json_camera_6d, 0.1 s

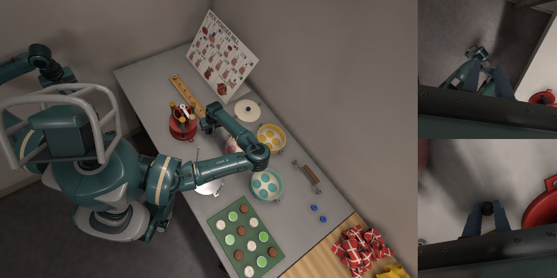R 5 -39 1138, -9 43 90, -95 23 -21, 21. L -575 -185 907, -9 42 90, 84 -45 30, 25. Base. Camera 1020, 9 -43 -90
{"right": {"position": [0.005, -0.039, 1.138], "rotation": [0.296, 0.874, -0.386, -0.951, 0.229, -0.209], "gripper": 0.021}, "left": {"position": [-0.575, -0.185, 0.907], "rotation": [-0.533, -0.785, 0.316, 0.841, -0.452, 0.297], "gripper": 0.025}, "base": [0.000, 0.000, 0.000]}

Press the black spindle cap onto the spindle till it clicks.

{"right": {"position": [0.006, -0.044, 1.126], "rotation": [0.296, 0.874, -0.386, -0.951, 0.229, -0.209], "gripper": 0.000}, "left": {"position": [-0.574, -0.185, 0.907], "rotation": [-0.533, -0.785, 0.315, 0.841, -0.452, 0.296], "gripper": 0.025}, "base": [0.000, 0.000, 0.000]}
